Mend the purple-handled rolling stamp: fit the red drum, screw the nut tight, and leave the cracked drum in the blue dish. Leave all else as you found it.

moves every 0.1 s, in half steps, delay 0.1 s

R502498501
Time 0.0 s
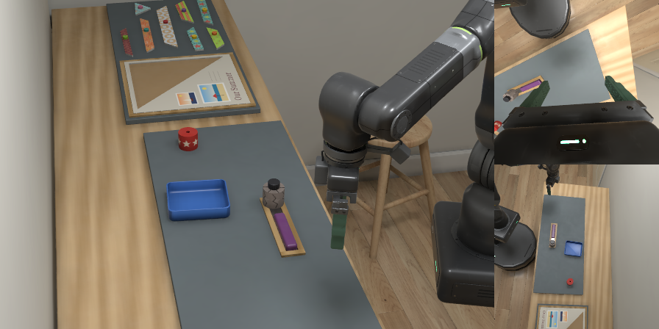C533 R542707526500600500487500401110e613612573

R502504501
R502516501e500516500
R500532503e502534501
R500544503e500544500
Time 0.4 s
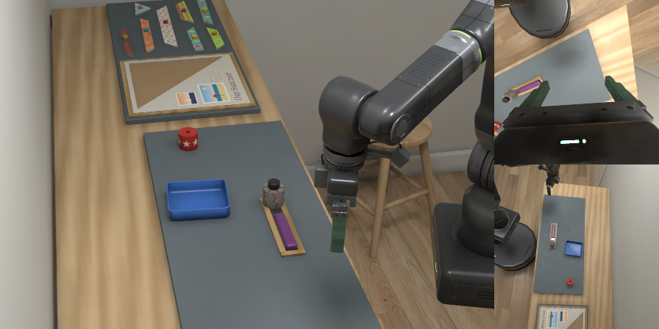C533 R542711526500600500487500401110e613616573

R500550503e498544499
R502548501e498544499
R502544501e500544500
R502542501e500542500
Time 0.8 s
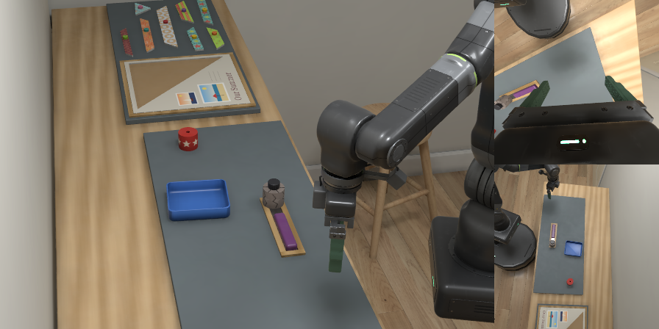C533 R542721526500600500487500401110e613625573

R500540503e500542500
R500540503e500542500
R502538501e502542501
R502528501e505540504
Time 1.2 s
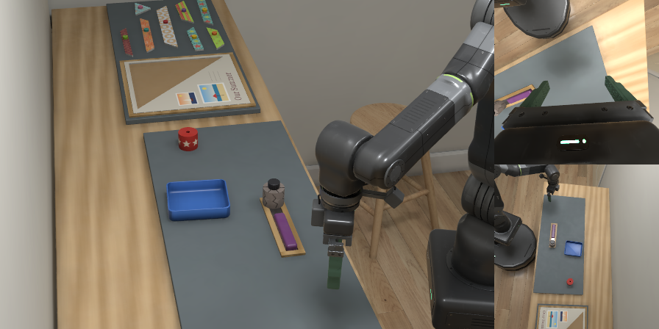C533 R542729526500600500487500401110e613632573

R502512501e505524504
hold
hold
hold
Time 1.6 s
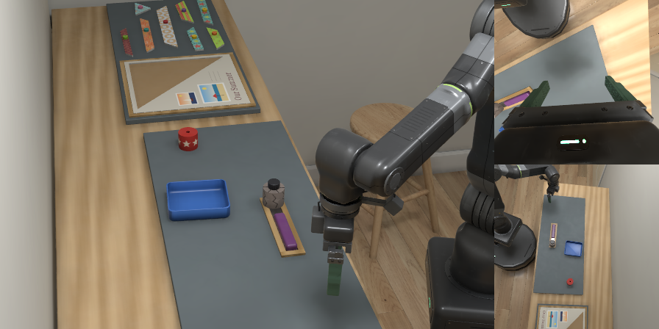C533 R542731526500600500487500401110e613638573

hold
R495492516494518505460
R488482531487540510460
R481470554479566517460
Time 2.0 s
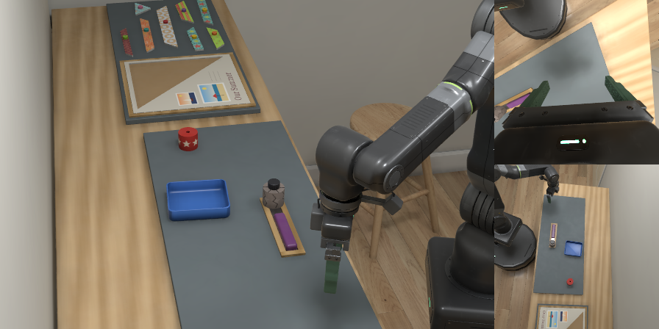C533 R541730529496600496474495404102e616636577

R475464572474584518460
R471464587469598517470
R468468594465604516500
R467472603465606513500
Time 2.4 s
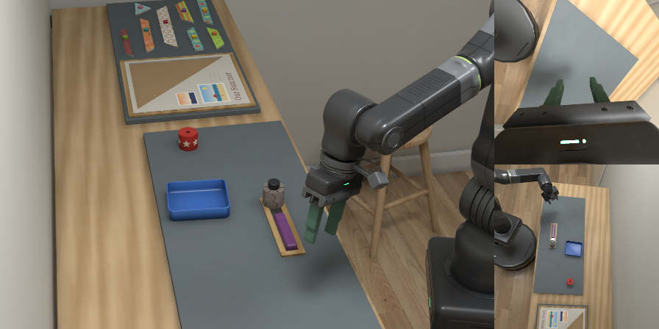C533 R535724543480597485426475437050e625634587

R464478609464606510500
R462488615463606509500
R462496622462604506500
R463506628463602502500
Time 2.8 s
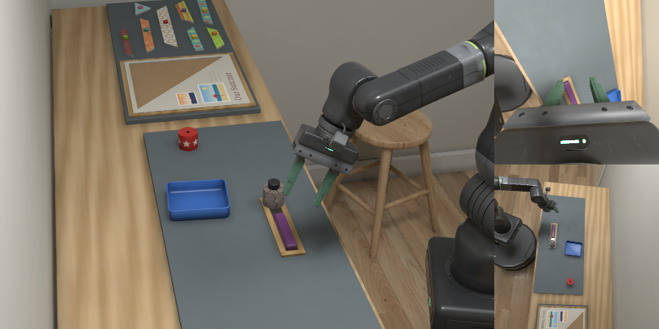C533 R527720570457589483411462525050e637634594

R464516629467600497500
R470530628477594480500
R476542623486584459500
R483554611493572440500
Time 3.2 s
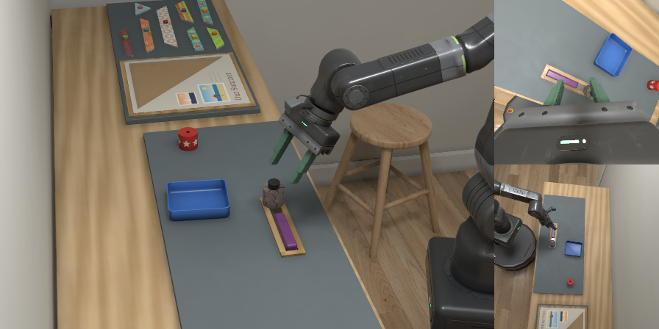C533 R520725597463593495445483582050e627634592

R491558594498558433500
R495552569500538447500
R497538543500520470500
R501520518500508487500
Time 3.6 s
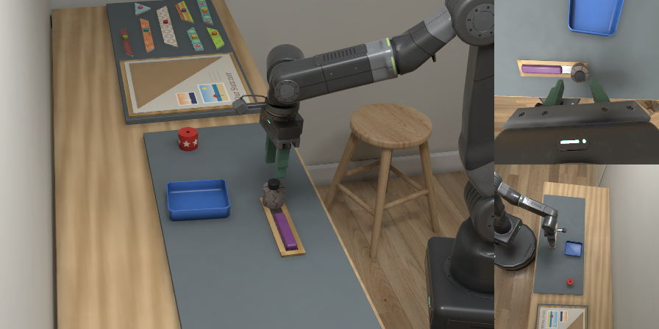C533 R518735611497600500469499595050e605637593

R504506505501502496500
hold
hold
R500520497500500500488
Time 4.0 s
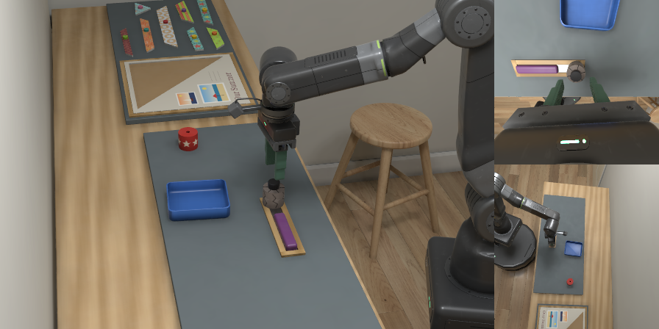C533 R519736613500600500471500596050e601639593

R498540496
R500544497
R501536498
R503520500502498501500
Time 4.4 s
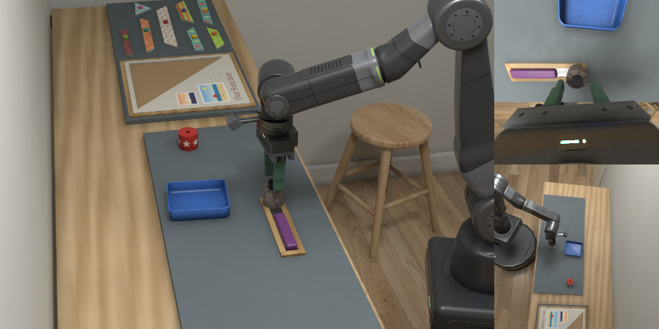C533 R518744612500600500471500596039e597640593

hold
R503500500500500500500
hold
hold
R502498501
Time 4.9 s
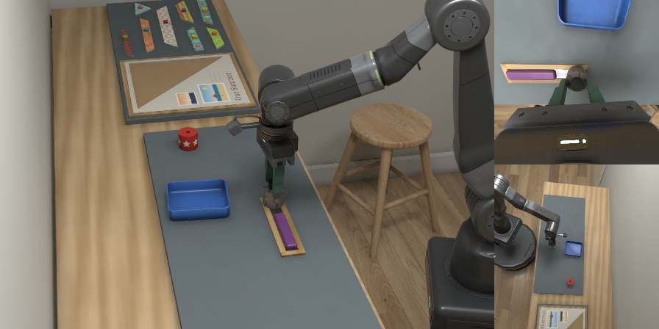C533 R518746612500600500471500596038e596640593

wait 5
R503498500
hold
hold
hold
R501498498500500500462
hold
hold
hold
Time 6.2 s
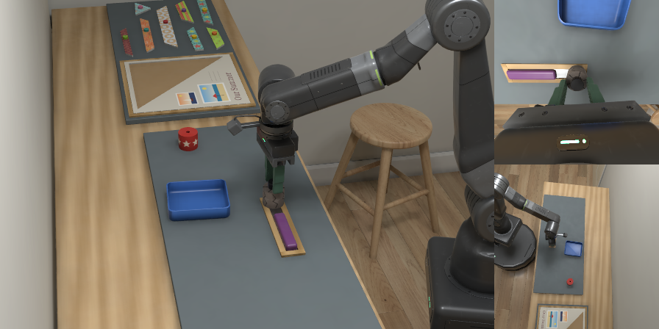C533 R518746612500600500471500596038e596640593

hold
hold
R502500501500476500500
R502500501500430500500
